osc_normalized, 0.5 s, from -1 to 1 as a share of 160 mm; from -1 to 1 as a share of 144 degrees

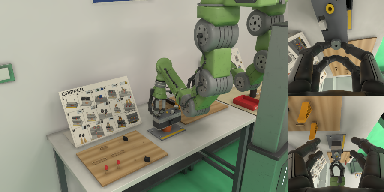R 417 -205 190, 6 45 -89, -99 13 0, 72, tips 19 -44 146, 18 44 146, -18 44 146, -18 -44 146. L 460 102 141, 6 19 -98, -95 32 0, 18, tips 18 17 146, 18 -17 146, -18 -4 143, -18 5 143. Base. Camera -383 977 762, 67 -63 -40, -69 -72 -2

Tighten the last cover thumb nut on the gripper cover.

[0.000, 0.000, 0.000, 0.000, 0.000, 0.000, -0.14, 0.000, 0.000, 0.000, 0.000, 0.000, 0.000, 0.000, 0.000, 0.000, 0.000, 0.000, 0.000, 0.060, -0.079, -0.002, 0.000, 0.000, -0.402, 0.95, 0.000, 0.000, 0.000, 0.000, 0.000, 0.000, 0.000, 0.000, 0.000, 0.000, 0.000, 0.000, 0.000, 0.000, 0.000]
